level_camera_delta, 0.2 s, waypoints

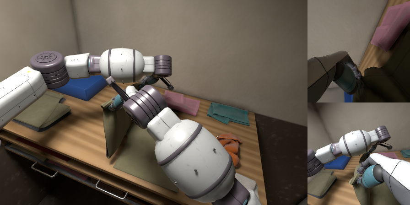R -117 411 521, -66 71 25, 36 1 93, 0, tips 20 61 150, 31 78 153, 6 77 153. L -13 509 870, -60 77 22, -35 0 -94, 0, tips 22 -36 153, 29 -56 153, 8 -56 152. Base. Camera 683, 5 58 81, 100 -9 0

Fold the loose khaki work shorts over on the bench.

R503501498499501501500t505525487i498482494m501494497 L505501498499501501500t504465487i500519491m500506496 B500500500
